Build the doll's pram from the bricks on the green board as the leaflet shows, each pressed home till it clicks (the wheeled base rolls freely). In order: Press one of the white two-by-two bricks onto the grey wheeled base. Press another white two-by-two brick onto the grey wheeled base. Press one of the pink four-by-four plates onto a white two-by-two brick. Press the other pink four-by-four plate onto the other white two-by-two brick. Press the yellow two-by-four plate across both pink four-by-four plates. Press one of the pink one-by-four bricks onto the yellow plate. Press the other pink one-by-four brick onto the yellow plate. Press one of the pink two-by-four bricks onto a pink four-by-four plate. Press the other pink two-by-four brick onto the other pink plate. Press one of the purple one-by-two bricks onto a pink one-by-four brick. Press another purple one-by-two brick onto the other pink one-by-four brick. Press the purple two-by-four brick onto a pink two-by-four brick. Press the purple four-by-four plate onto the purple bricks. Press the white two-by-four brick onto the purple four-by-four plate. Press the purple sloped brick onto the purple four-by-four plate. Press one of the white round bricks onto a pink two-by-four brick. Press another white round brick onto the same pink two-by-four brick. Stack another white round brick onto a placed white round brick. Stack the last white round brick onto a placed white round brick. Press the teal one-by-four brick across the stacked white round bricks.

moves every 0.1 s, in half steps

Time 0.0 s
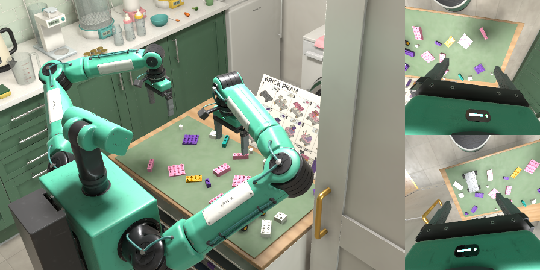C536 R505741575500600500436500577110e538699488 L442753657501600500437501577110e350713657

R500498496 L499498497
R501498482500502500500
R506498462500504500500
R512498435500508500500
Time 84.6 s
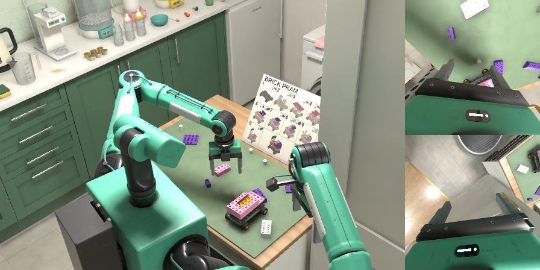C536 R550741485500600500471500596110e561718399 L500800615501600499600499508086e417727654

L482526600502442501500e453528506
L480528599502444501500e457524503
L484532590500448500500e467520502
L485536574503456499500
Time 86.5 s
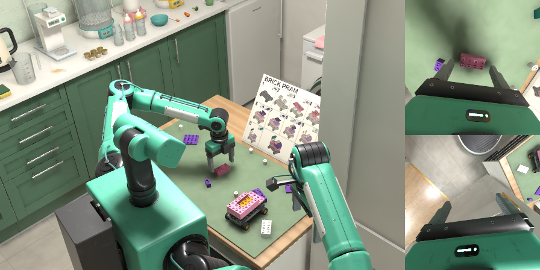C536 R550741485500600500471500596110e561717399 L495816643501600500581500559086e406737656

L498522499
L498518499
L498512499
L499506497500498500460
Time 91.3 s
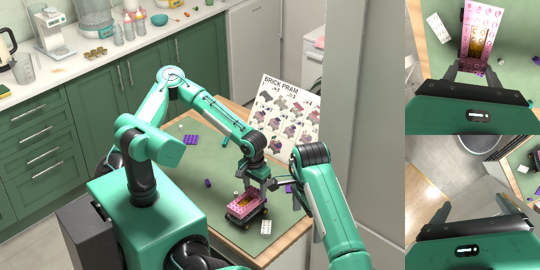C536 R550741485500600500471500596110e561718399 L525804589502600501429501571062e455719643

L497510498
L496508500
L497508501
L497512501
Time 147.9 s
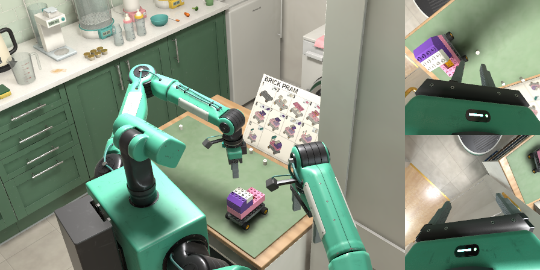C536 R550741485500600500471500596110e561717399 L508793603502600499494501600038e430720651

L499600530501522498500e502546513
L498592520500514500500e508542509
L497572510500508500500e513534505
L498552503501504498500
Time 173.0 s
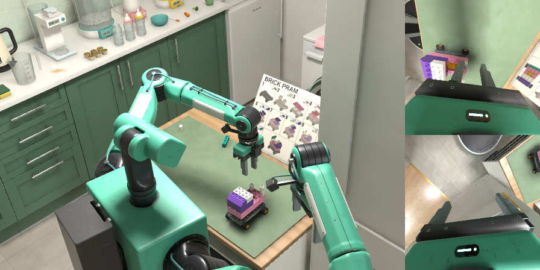C536 R550741485500600500471500596110e561717398 L519790605501600499570499571038e441724650

L439516594e410522525
L441516595
L441516595
L441516595
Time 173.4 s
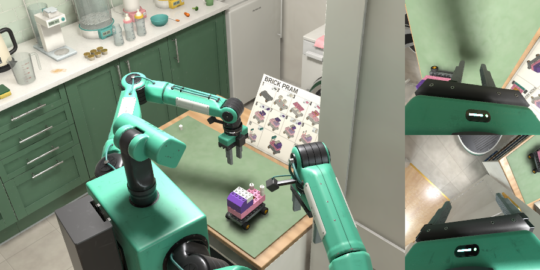C536 R550741485500600500471500596110e561717398 L507794626501600499570500571038e420730655

L441514595e419520505
L441514595
L441514595
L441516595
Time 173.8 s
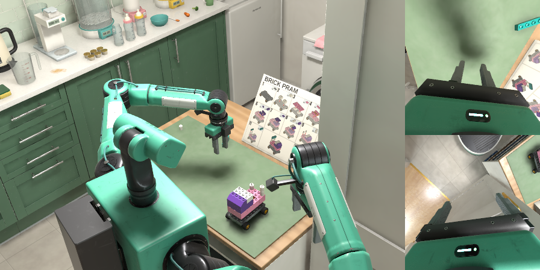C536 R550741485500600500471500596110e561717398 L494798648501600499570500571038e403735655

L442514594500502500500e444518493
L442514594e449512492
L442514594
L442514594
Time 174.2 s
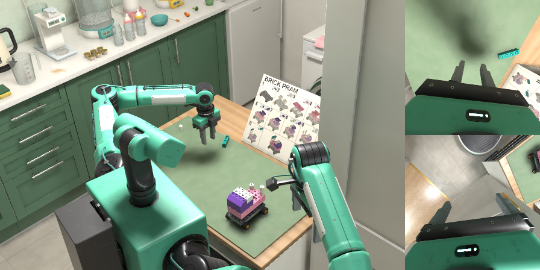C536 R550741485500600500471500596110e561717399 L481801669501600499571500570038e391739654

L441514595
L441514595
L442514594
L442514594e490500497
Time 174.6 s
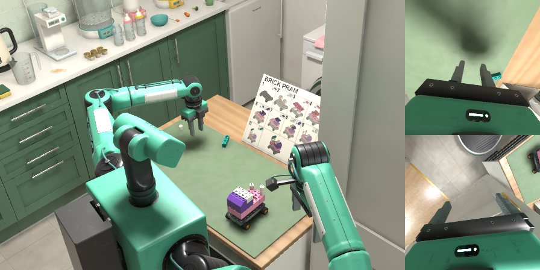C536 R550741486500600500471500596110e561717399 L468805690501600499571500570038e384743652

L442514594
L445512593
L444514590
L449514586
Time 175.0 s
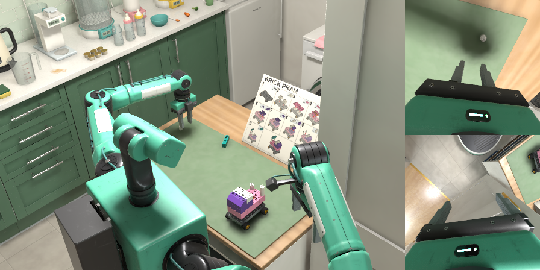C536 R550741486500600500471500596110e561717399 L456809711500600499571501570038e384744652

L455514576
L468520553
L480526530
L492522514
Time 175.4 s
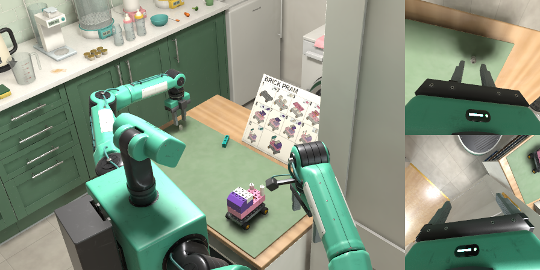C536 R550741486500600500471500596110e561717399 L449814722500600499571501570038e387745653

L497514505e511496501
L500506500
hold
hold
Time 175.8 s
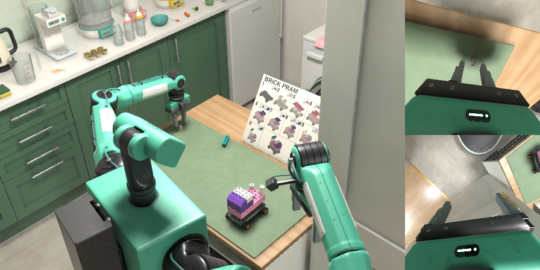C536 R550741486500600500471500596110e561717398 L449816722500600499571500570038e388745654

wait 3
L500496496
L501494494
hold
hold
L499498497
hold
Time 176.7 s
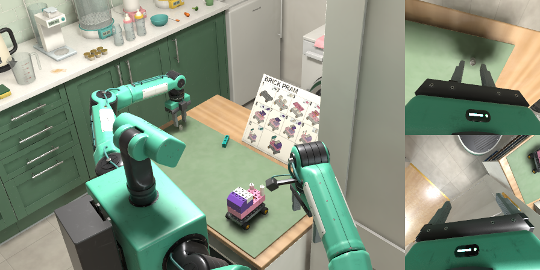C536 R550741486500600500471500596110e561717398 L450815722500600499571500570038e388745653

L499502497
L501512498
L501520498503498499500
L499522497
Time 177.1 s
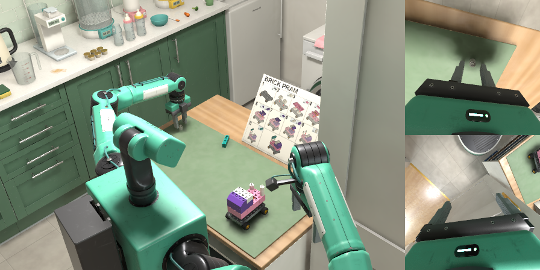C536 R550741486500600500471500596110e561717398 L450818722500600500571500571038e389745654

L498516496500500500500
L499508497
L501504498500500500462
hold
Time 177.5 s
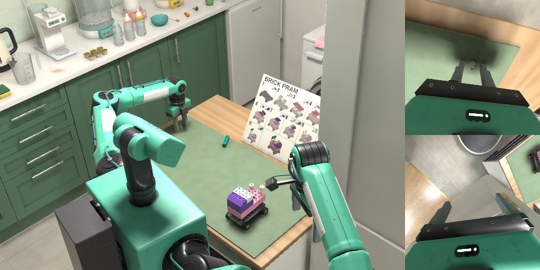C536 R550741486500600500471500596110e561717398 L450821722500600500571500571032e389746654

hold
hold
L499498497
L499500497
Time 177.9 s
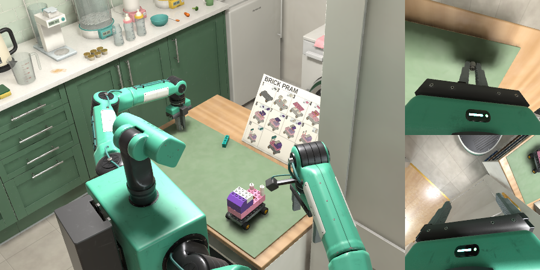C536 R550741486500600500471500596110e561717398 L450822722500600500571500571014e389746654

hold
hold
L501476494
L506456485
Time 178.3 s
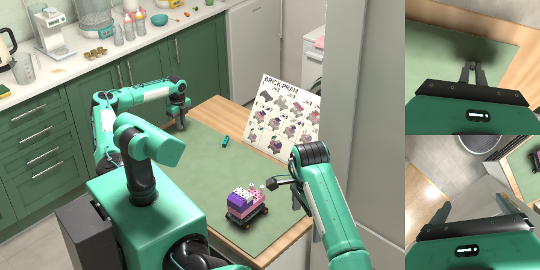C536 R550741486500600500471500596110e561717398 L450819721501600500571500571014e389746654

L520452461
L536460433
L547468414
L552476405e489492496
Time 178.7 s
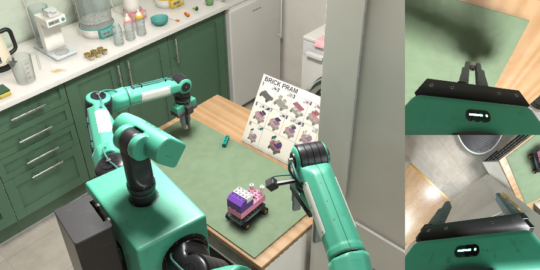C536 R550741486500600500471500596110e561717398 L459811707500600501570499571014e384745652

L554480402e495490497
L554480402e504490500
L554480402e508494502
L555478400e516492504
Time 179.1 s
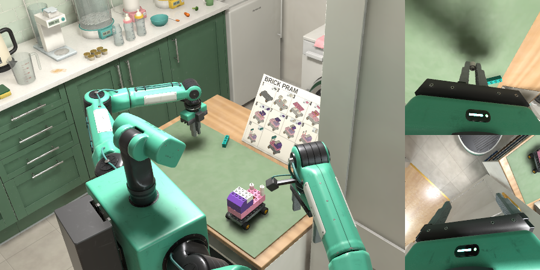C536 R550741486500600500471500596110e561717399 L471807686501600501570499571014e383743652

L553480399e524488507
L554480402e530486508
L555480403e536484509
L554482402e545482510
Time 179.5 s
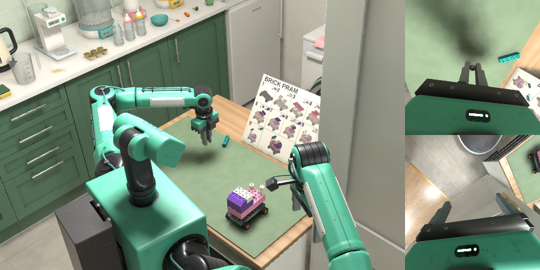C536 R550741486500600500471500596110e561717399 L483803664501600501570499571014e389740653

L554480402
L554478402
L554480402
L554480402e568476506
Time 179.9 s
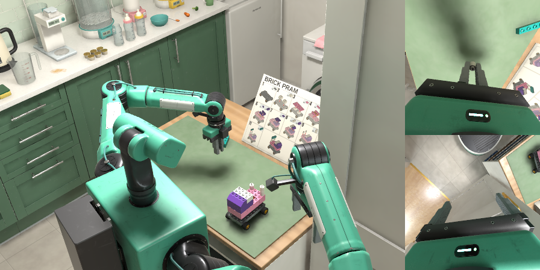C536 R550741486500600500471500596110e561717399 L495799643501600500570499571014e401736655

L554480402e574472503
L553480403e581474500
L551480402e583476496
L551480402e587476492
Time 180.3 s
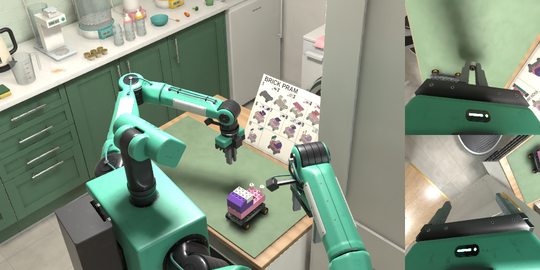C536 R550741485500600500471500596110e561717399 L507795622501600500571499571014e418730655

L553478403e590474487
L553480403e593474482
L549482410e589478477
L543488421e580486477
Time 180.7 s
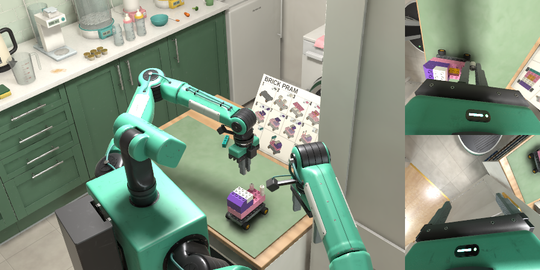C536 R550741485500600500471500596110e561717399 L518791602501600500571499571014e437725651

L531500442e562494480
L518514460
L507516479
L502514492
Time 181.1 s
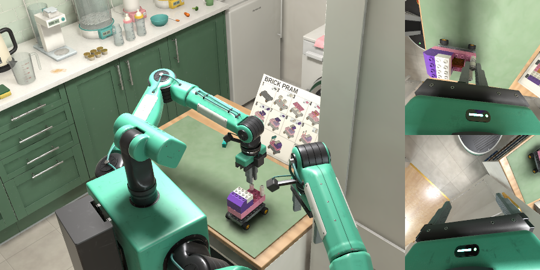C536 R550741485500600500471500596110e561717399 L522794594501600500571499571014e447724648

hold
hold
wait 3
L496500502
L495500504
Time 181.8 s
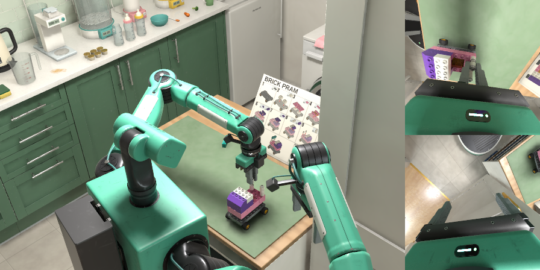C536 R550741485500600500471500596110e561717398 L522795594501600500571499571014e447725648

hold
hold
hold
L498502499
L498506499
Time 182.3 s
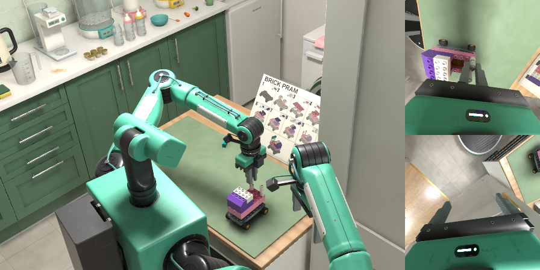C536 R550741485500600500471500596110e561717398 L522795594501600500571499571014e447725648

L498506499
L498506499
L498506499
L496506500
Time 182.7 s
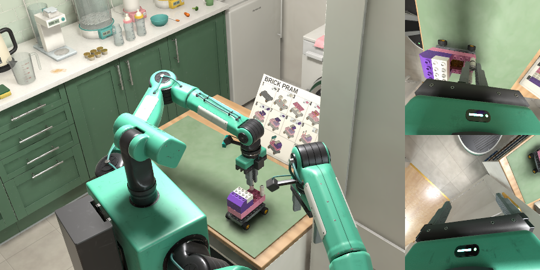C536 R550741485500600500471500596110e561717398 L522797594501600500571499571014e448726648

L496508500
hold
hold
L500502500
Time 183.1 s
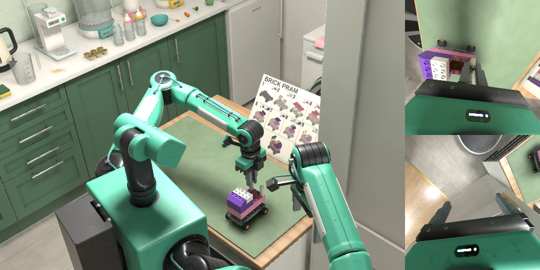C536 R550741485500600500471500596110e561717398 L522797594501600500571499571014e448727648

L500504500
L498504499
hold
L497506501
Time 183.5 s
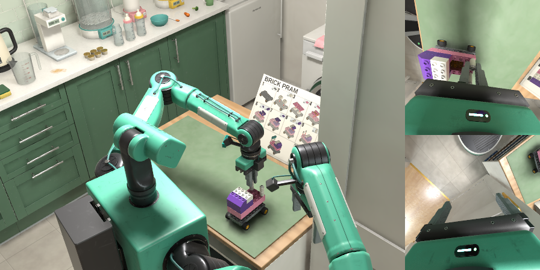C536 R550741485500600500471500596110e561717399 L522798594501600500571499571014e448727648

hold
hold
L498498499
L498498499501500498510
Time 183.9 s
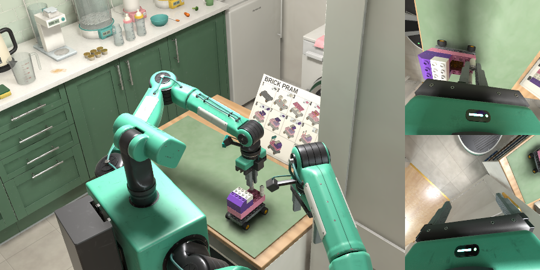C536 R550741485500600500471500596110e561717398 L522798594501600500571499571014e448727648

hold
hold
hold
L497494501
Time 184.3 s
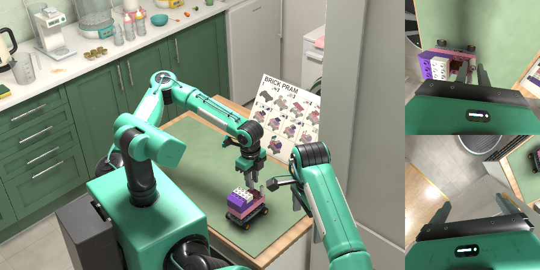C536 R550741485500600500471500596110e561717398 L522797594502600500571499571024e448727648

L497478501
L495460504500502500500
L490452526500510500500
L484456553500518500514
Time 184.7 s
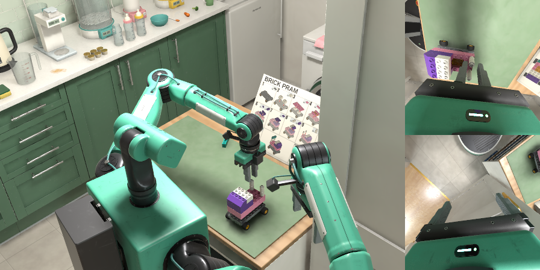C536 R550741485500600500471500596110e561717398 L522791596502600500573499568024e444724649

L480482580500524500500e443508518
L476508595500530500500e441520519
L474522603500532500500e441530519
L474524603500532500500e443528516
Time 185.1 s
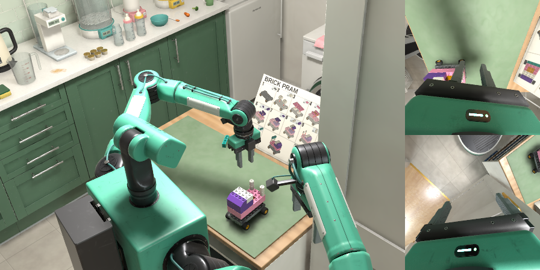C536 R550741485500600500471500596110e561717398 L517790616502600500586499552038e431728653

L474524603500534500500e447522512
L475524601502534501500
L475524601502532501500
L475524601500532500500
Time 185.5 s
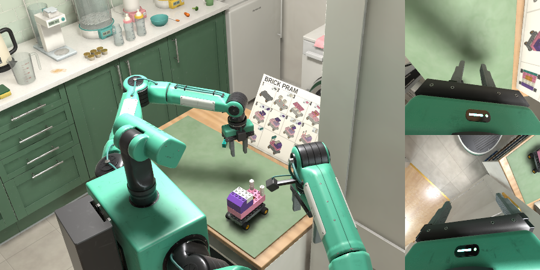C536 R550741485500600500471500596110e561717398 L512796639501600500596499529038e420733655

L474524603501534498500
L474522603503534499500e473516503
L475522601503532499500e483512502
L476522599500532500500e490512501
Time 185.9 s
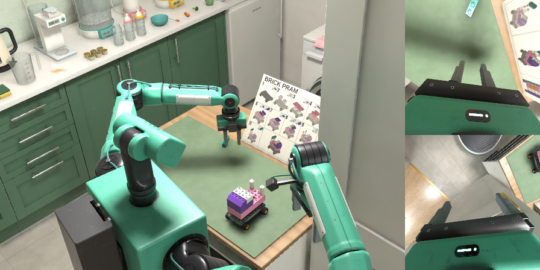C536 R550741486500600500471500596110e561717398 L506801662501600500600499504038e414738656

L475524601500534500500e495516501
L476524599501532498500e499516502
L476524590503530499500e508514502
L482526577503526499500e515512502
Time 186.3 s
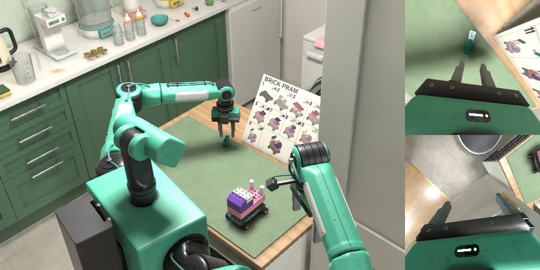C536 R550741486500600500471500596110e561717398 L501807683500600499598500480038e412741657

L489530551503518499500
L492532526500510500500
L497526510
L499516502
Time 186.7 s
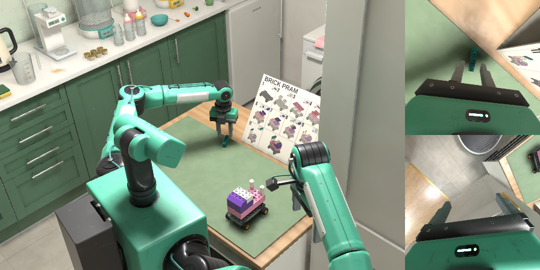C536 R550741486500600500471500596110e561718399 L499814691500600499596500471038e414744657

L498506499503500499500
hold
hold
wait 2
L499498497
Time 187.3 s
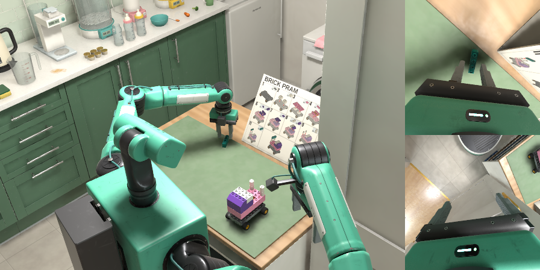C536 R550741486500600500471500596110e561718399 L499815691500600500596500471038e414744657

L500498496
hold
hold
hold
L499508497
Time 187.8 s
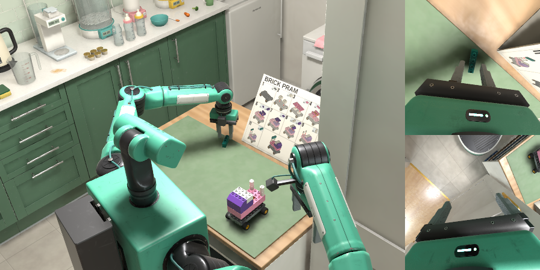C536 R550741486500600500471500596110e561718399 L500815691500600500596500471038e414744657

L499520497
L498522499
L498516499
L498510499
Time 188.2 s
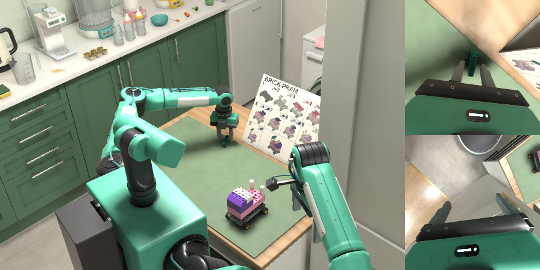C536 R550741486500600500471500596110e561718399 L500820691500600500596500471038e415746657

L499506497500500500462
L499504497
hold
hold
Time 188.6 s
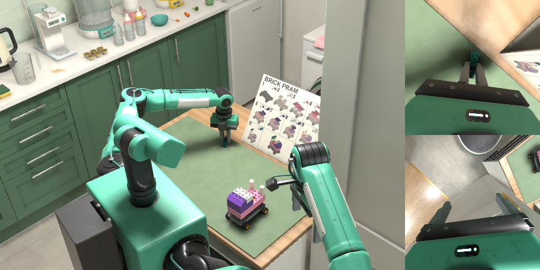C536 R550741485500600500471500596110e561718399 L500821691500600500596500471014e415746657

hold
L498498499
L498500499
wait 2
L500478496500498500500
L502456488500496500500
L508448461500490500500e498476499
